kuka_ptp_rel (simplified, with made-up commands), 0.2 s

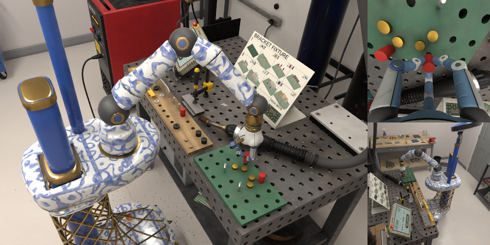R joints 6 44 -36 96 32 51 -124, 485 -254 68, 0 0 -100, 36 93 0, 18, tips 0 -17 146, 14 9 146, -15 9 146. Torso joints 568. Base. Camera -161 -922 1031, 36 66 -66, 88 -47 0

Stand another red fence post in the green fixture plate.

PTP_REL {A1 0.24, A2 0.46, A3 0.37, A4 0.06, A5 0.26, A6 -0.54, A7 -0.17}
GRIP(14.8)
